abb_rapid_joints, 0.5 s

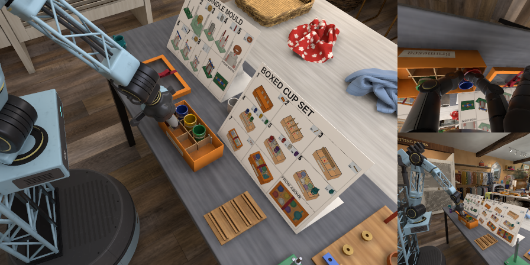R joints 26 7 9 136 39 31 -157, 540 -50 73, 29 26 -92, -32 93 17, 0, tips 0 -11 174, 30 126 155, 0 11 177, -30 126 155. Torso joints 336. Base. Camera 415 -714 863, 20 57 -80, 94 -33 0
MoveAbsJ [25.6,6.9,8.9,135.6,38.7,30.9,-156.6], vmax, fine, tool0;
g_MoveTo 0.0;
Set_thumb [0.0,-11.0,174.4];
Set_index [30.3,126.4,155.3];
Set_middle [0.0,10.8,177.3];
Set_ring [-30.3,126.3,155.5];
Set_torso [335.8];
Set_base [0.0,0.0,0.0];

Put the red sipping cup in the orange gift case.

MoveAbsJ [25.7,7.4,9.0,135.9,39.5,30.1,-157.5], vmax, fine, tool0;
Set_thumb [0.0,-10.3,172.1];
Set_index [30.3,126.5,155.5];
Set_middle [0.0,6.7,174.0];
Set_ring [-30.3,125.5,156.1];
